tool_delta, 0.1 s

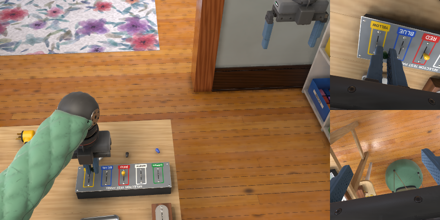R 316 506 736, 0 100 0, 100 0 7, 110. L -180 748 520, 0 100 0, 100 0 7, 8. Camera 830, 1 72 70, 100 -1 0

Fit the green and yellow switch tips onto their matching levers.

R500500500500500500500 L500546498500500500492
